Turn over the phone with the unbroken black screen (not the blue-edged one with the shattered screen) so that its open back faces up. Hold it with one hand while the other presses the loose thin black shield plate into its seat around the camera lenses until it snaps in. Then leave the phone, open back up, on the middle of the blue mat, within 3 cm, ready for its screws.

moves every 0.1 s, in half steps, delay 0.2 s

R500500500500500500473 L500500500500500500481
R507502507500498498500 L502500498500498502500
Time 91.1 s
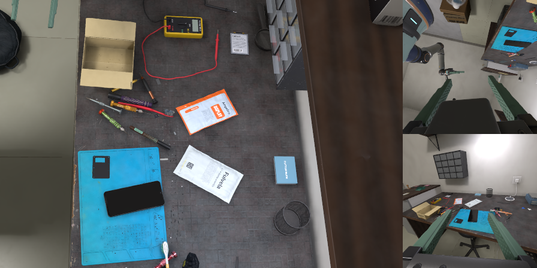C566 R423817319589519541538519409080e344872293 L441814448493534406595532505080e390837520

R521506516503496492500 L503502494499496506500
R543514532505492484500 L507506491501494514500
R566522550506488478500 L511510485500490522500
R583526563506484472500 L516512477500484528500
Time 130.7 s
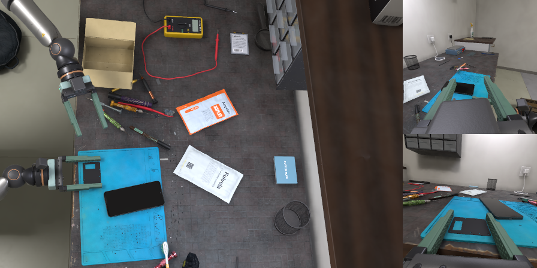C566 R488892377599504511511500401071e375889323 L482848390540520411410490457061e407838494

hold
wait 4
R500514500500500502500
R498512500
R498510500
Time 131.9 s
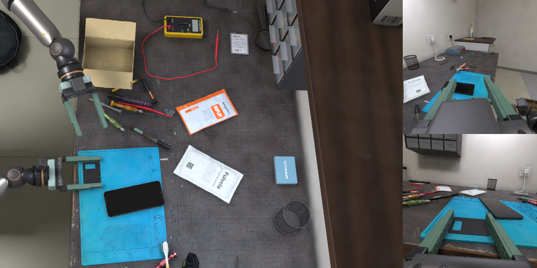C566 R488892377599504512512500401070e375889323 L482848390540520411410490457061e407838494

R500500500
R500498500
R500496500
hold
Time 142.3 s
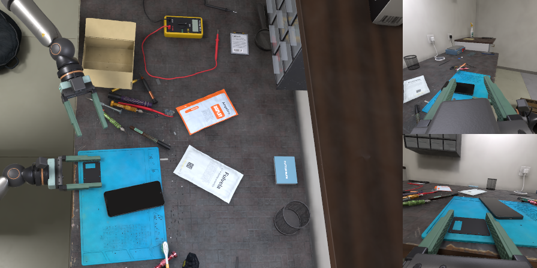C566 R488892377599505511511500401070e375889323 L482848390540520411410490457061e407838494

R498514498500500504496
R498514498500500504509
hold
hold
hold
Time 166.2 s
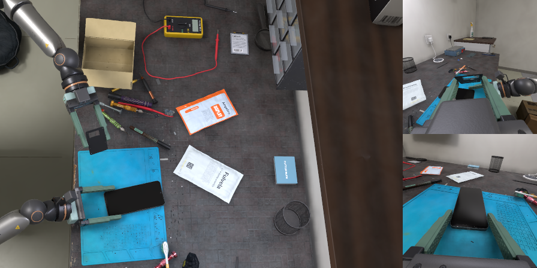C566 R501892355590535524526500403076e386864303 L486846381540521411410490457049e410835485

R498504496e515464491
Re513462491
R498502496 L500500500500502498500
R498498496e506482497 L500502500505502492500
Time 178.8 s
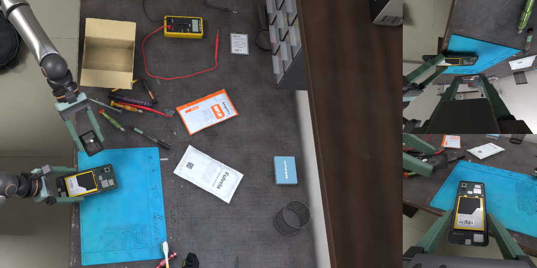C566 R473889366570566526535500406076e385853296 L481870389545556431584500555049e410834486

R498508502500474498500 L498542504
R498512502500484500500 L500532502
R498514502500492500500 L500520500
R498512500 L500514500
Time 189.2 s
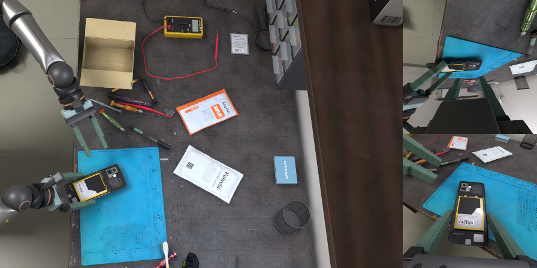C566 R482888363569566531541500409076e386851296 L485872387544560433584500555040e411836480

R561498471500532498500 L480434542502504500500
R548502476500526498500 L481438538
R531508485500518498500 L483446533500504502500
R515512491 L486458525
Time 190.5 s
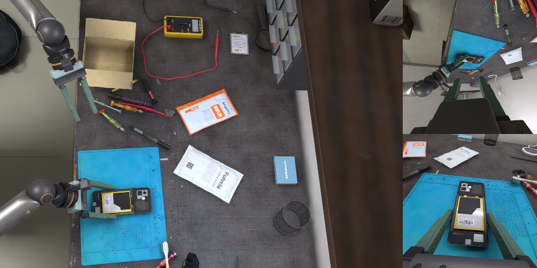C566 R499891354576564509512500401076e395855306 L477849401540561432586500551040e407824496

R500506500
R500504500
R500506502
R500508502
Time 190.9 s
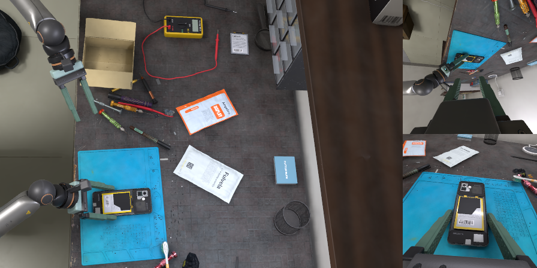C566 R499892354576564509512500401076e395855307 L477849401540561432586500551040e407824496

R500500500
hold
hold
hold
hold
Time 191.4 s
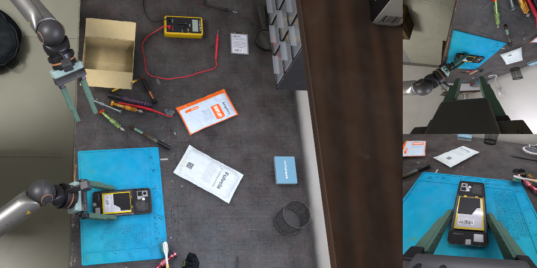C566 R499892354576564509512500401076e395855306 L477849401540561432586500551040e407824496

hold
R500500500500500502510
hold
hold
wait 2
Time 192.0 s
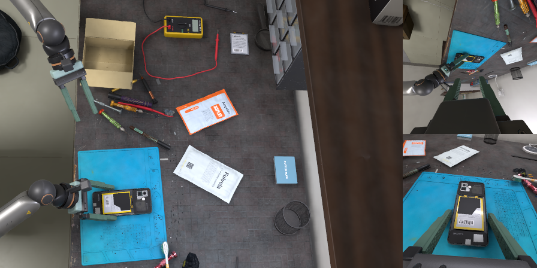C566 R499892354576565509512500401080e395855307 L477849401540561432586500551040e407824496

hold
R498496502
R496492502
R492482497
R488472497
R478458498
R468448497
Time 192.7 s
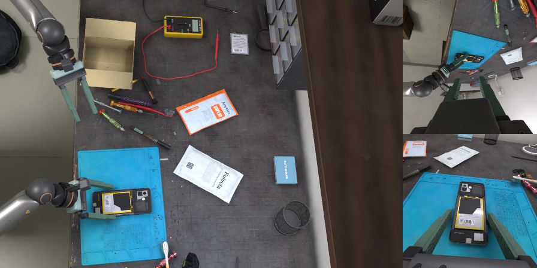C566 R498890354576565509512500401080e395855306 L477849401540561432586500551040e407824496

R458438494
R452432494
R452436494
R460444497
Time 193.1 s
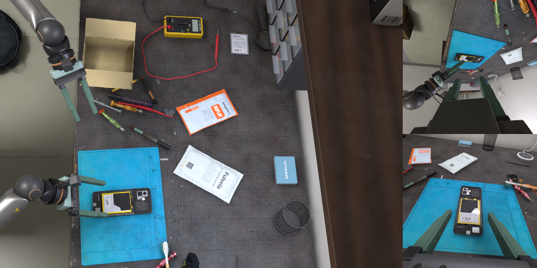C566 R491879354576564509512500401080e392850301 L477849401540561432586500551040e407824496

R470460497
R482474498
R492488499
hold
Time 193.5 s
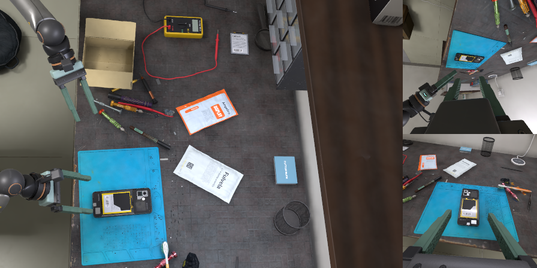C566 R482866353576564509512500401080e389845296 L477849401540561432586500551040e407824496

hold
hold
hold
hold
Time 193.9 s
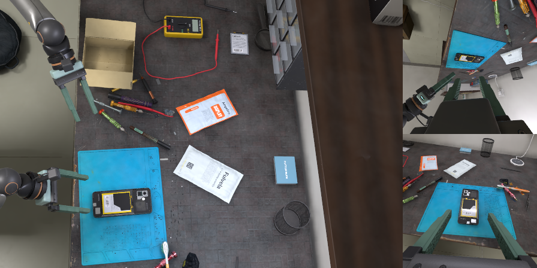C566 R481865352576564509512500401080e389845296 L477849401540561432586500551040e407824496

hold
hold
hold
hold
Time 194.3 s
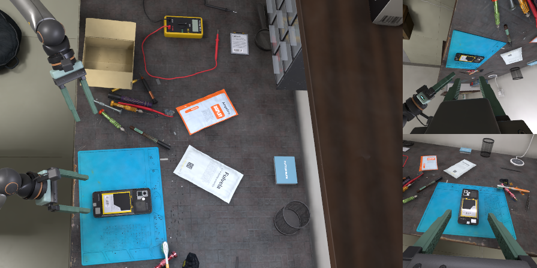C566 R481865352576564509512500401080e389845296 L477849401540561432586500551040e407824496

hold
hold
hold
hold
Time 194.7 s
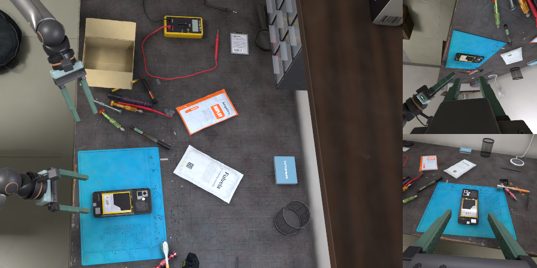C566 R481865352576564509512500401080e389845296 L477849401540561432586500551040e407824496

done
